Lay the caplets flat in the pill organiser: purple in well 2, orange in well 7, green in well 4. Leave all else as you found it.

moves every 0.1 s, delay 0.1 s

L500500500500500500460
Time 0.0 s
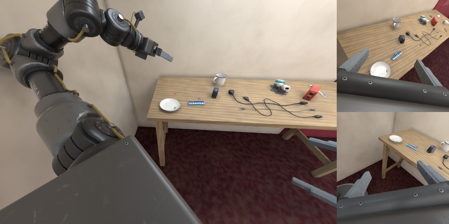C542 R588575285444538574565464567110e641584185 L497544390566553554565496424110e397532344

L502507503500500500460
L506519508500500500460
L511532515
L515541520500500500460e510529519
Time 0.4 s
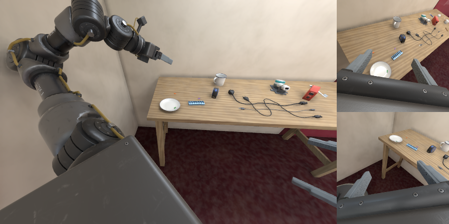C542 R588575285444538574565464567110e641584185 L500552393566553554565496424080e399539349

L517545521500500500460
L518544520500500500460
L520544520500500501471
L521544521499501503500
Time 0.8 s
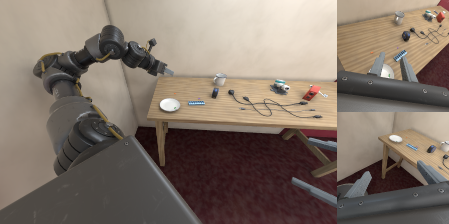C542 R588575285444538574564464567110e641585185 L508571402566553554565496424023e405550356

L521542522496502506500
L522540521493504511500e550552532
L526538519492506514500e558534530
L529535517491507515500e558513526
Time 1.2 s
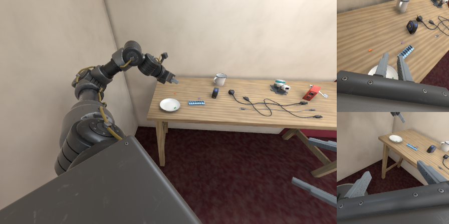C542 R588575285444538574565464567110e641584185 L518589411560566544560498420022e424568368

L531533516491506516500e557500522
L532530516491506516500e559490519
L536528517491506515500e563481516
L538525516492506515500e567474512
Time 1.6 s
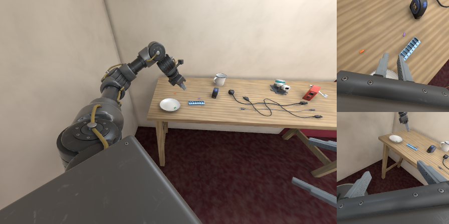C542 R588575285444538574565464567110e641584185 L532603418547584528552499415022e449565376

Re500500500 L541520513493506514500e571470506
Re500500501 L544515511494504511500e573470499
L547514509497502507500e569476493
L547516507e561483489
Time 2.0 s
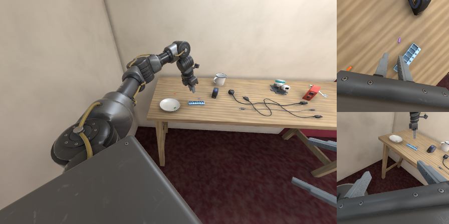C542 R588576285444538574565464567110e641585185 L551611423534593517546499411022e480554376

L536519505e543495490
L521520504e523504494
L508515503e508505498
L501507502
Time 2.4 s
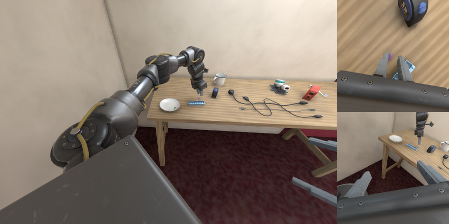C542 R588575285444538574565464567110e641584185 L562619425533593517546500411022e493553373

L500501500
hold
L500500500500500500496
L500505501500501500500
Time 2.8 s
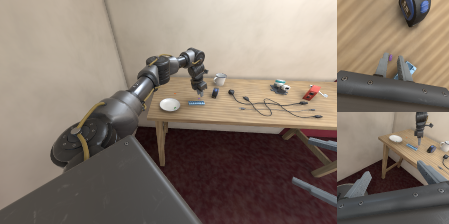C542 R588575285444538574565464567110e641584185 L562619425533593517546500411018e493553373

L500513501500502500500
L500517501500502500500
L500515501500502499500
L500510500
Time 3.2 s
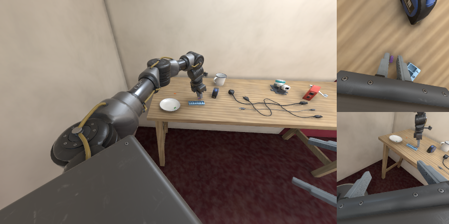C542 R588575285444538574565464567110e641584185 L562625425534593516543500410018e493557373

L500505500
L500502500
hold
hold
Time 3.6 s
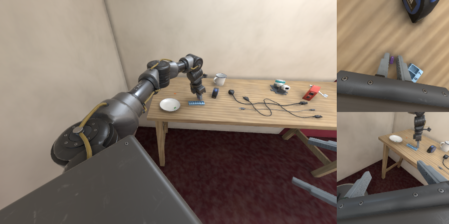C542 R588575285444538574564464567110e641584185 L562627425535592516543500410018e493558374

L500501500500500501489
hold
L500501500500500500500
hold
hold
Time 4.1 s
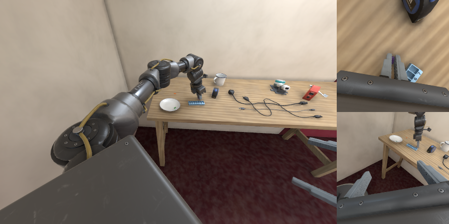C542 R588575285444538574565464567110e641584186 L562627425534592517543500410007e493558374

hold
L500501500500500500497
hold
hold
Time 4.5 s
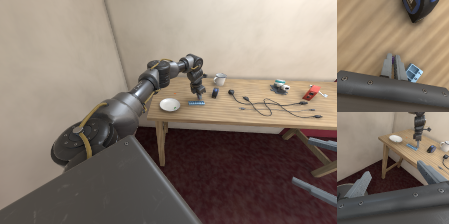C542 R588575285444538574564464567110e641584185 L562627425535592517543500410007e493558374

L499498500500496500500
L498494500500491500500
L497490498500487500500
L495487496499483501500
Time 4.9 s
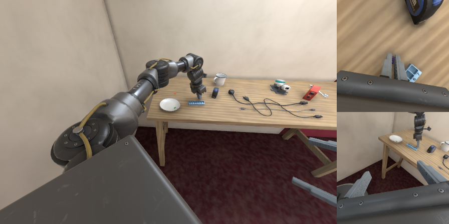C542 R588575285444538574564464567110e641584185 L561625425532592520554500416007e491557374

L493487494499481501500
L491489493500481500500
L489492492500481500500
L488493492499480500500
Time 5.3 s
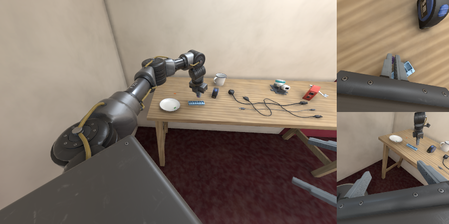C542 R588575285444538574564464567110e641584185 L557620422525593528575500434007e487556375

L488495491499481501500e496489500
L488497490499481501500e498485500
L488498490499481501500e500486499
L487499490499481500500e500486499
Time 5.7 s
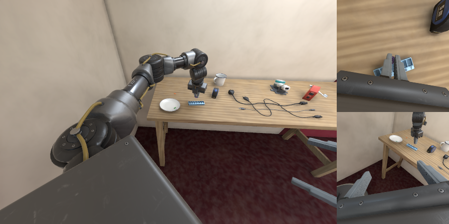C542 R588576285444538574564464567110e641585185 L552619418516593533591500458007e486551375

L487501490499480500500e501485498
L487502490499481501500e504485497
L488504490499481501500e506488497
L489506491500481501500e507489496
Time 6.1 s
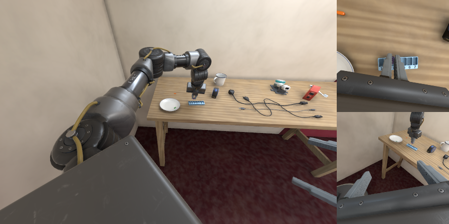C542 R588575285444538574564464567110e641584185 L547619414505594535599500487007e487545374

L493506494500485500500e508493497
L496505496499490500500e506497498
L498503498499495500500
hold
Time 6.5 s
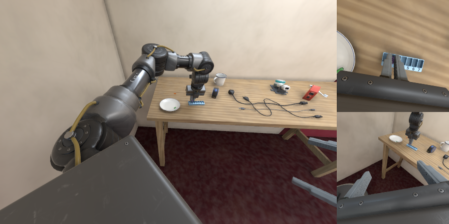C542 R588575285444538574564464567110e641584185 L545622412499594535600500503007e489543373

hold
L500500500
hold
L500502501
L500504502e503498499
L500505501e504497499
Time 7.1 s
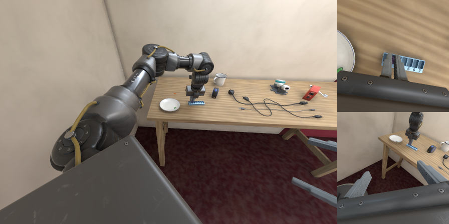C542 R588575285444538574565464567110e641584185 L545623412499594535600500503007e489543373

L500503500e503496499
L500501499500499500500
L500500500500499500509
hold
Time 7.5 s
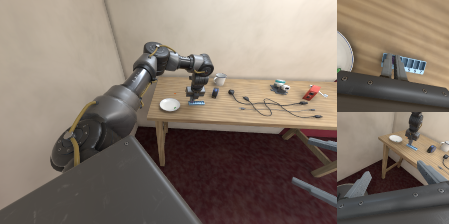C542 R588575285444538574565464567110e641584185 L545623412499594535600500504008e490542373

hold
hold
hold
hold
